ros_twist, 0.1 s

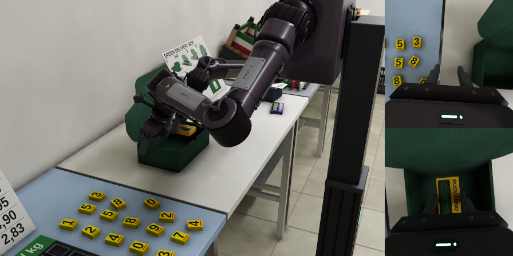R 493 20 113, 40 -1 -91, -1 -100 0, 53. L 478 260 140, 43 -1 -90, -1 -100 0, 44. Base. Camera -213 1346 783, 40 -82 -41, -90 -44 0

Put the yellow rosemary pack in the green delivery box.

right_twist: {linear: {x: 0.064, y: 0.000, z: -0.078}, angular: {x: 0.00, y: 0.00, z: 0.00}}
right_gripper: {position: 0.051}
left_twist: {linear: {x: 0.000, y: 0.000, z: 0.000}, angular: {x: 0.00, y: 0.00, z: 0.00}}
left_gripper: {position: 0.044}
cmd_vel: {linear: {x: 0.000, y: 0.000}, angular: {z: 0.00}}
